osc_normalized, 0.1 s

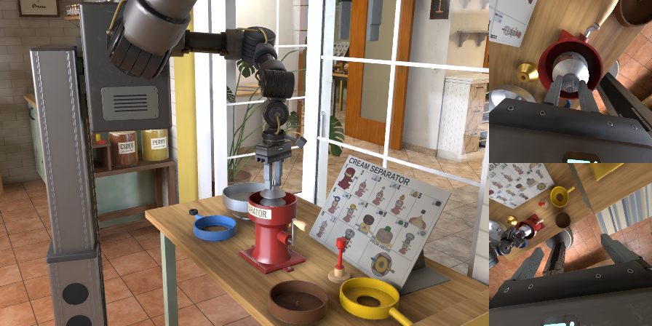R 485 -345 664, 0 0 -100, 0 -100 0, 110. L 435 22 240, 0 0 -100, -83 -55 0, 31. Base. Camera 28 -1229 678, 24 93 -28, 97 -25 0

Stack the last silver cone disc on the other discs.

[0.000, 0.000, 0.000, 0.000, 0.000, 0.000, -1.00, 0.002, -0.001, -0.026, 0.000, 0.000, 0.000, 0.61, 0.000, 0.000, 0.000]
